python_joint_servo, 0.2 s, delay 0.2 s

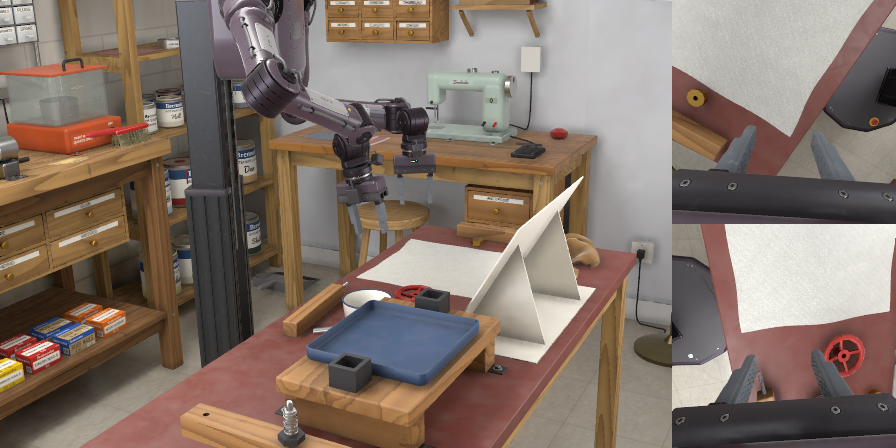R joints 34 57 -81 114 -48 -48 56, 329 -190 860, 20 2 -98, 91 -37 18, 60. L joints -3 0 -10 92 -42 -86 -33, 410 98 850, 3 -6 -100, -100 -9 -3, 62. Torso joints 882. Base. Camera 600 -2082 1476, -18 94 -30, 98 17 -4
right.servo_j([0.602, 0.993, -1.414, 1.991, -0.839, -0.832, 0.983])
right.gripper.move(0.060)
left.servo_j([-0.051, 0.000, -0.173, 1.611, -0.739, -1.496, -0.570])
left.gripper.move(0.062)
torso.move(0.882)
base.move(0.000, 0.000, 0.000)

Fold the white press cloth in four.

right.servo_j([0.671, 0.739, -1.389, 1.743, -1.165, -0.706, 1.064])
right.gripper.move(0.056)
left.servo_j([0.008, 0.063, -0.135, 1.527, -0.915, -1.489, -0.787])
left.gripper.move(0.056)
